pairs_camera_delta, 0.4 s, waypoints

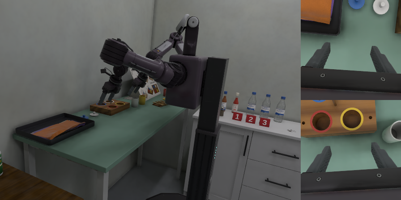R -125 -53 1553, -52 75 41, 41 -19 89, 77. L -254 2 1257, -46 80 39, 41 -20 89, 78. Base. Camera 489, 8 -96 -25

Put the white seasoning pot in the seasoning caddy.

R: position x=+0 y=+0 z=+1 | L: position x=+0 y=+0 z=+2 rotation rx=-0.1 ry=+0.0 rz=+0.0 | base forward=+8 left=-92 turn_left=+0.2
